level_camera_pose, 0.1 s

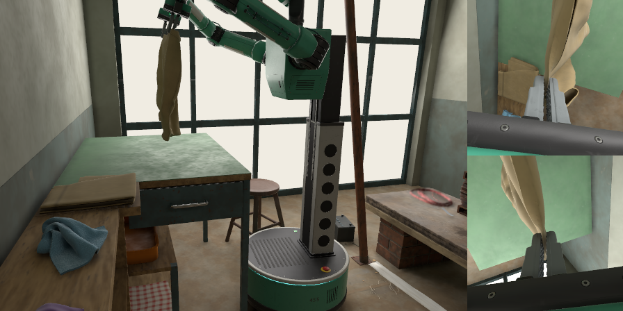R -354 -157 1834, -30 95 -8, -91 -31 -27, 5. L -270 -156 1561, -30 95 -9, 92 31 25, 5. Base. Camera 1225, 0 25 97, 100 -1 0
R412461709470595492409469473005 L432461640470595491592531525005 B500500500

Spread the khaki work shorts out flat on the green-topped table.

R410460709470595492409469473007 L432460639470595491592531525006
